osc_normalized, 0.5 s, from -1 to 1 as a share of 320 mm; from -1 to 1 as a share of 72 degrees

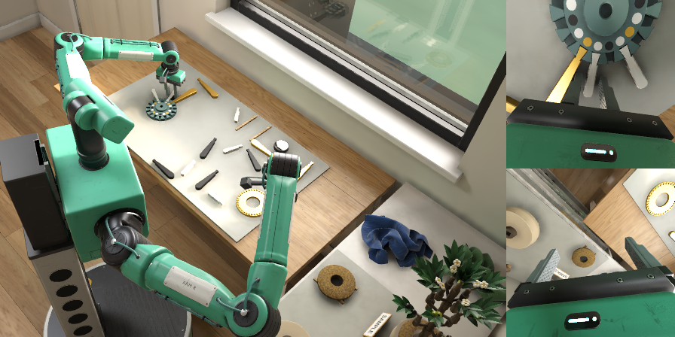R 478 -280 1111, 1 0 -100, 22 98 1, 110. L 444 635 809, 1 0 -100, -70 71 0, 28. Base. Camera 12 -1039 2317, 29 59 -75, 92 -38 6

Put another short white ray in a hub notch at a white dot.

[0.000, 0.000, 0.000, 0.000, 0.000, 0.000, -1.00, 0.090, -0.156, 0.123, 0.006, -0.001, -0.238, 0.49, 0.000, 0.000, 0.000]
